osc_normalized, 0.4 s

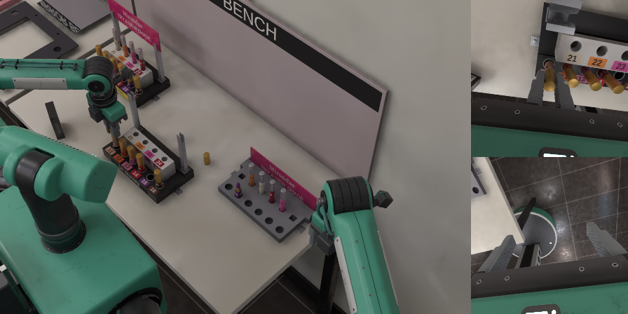R 460 -294 282, 0 0 -100, 0 -100 0, 110. L 365 433 96, 0 0 -100, 7 -100 0, 16. Camera -82 -697 1434, 38 50 -78, 78 -63 -3

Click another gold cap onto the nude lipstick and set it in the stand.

[0.000, 0.000, 0.000, 0.000, 0.000, 0.000, -1.00, -0.002, 0.003, -0.063, 0.000, 0.000, 0.000, 1.00]
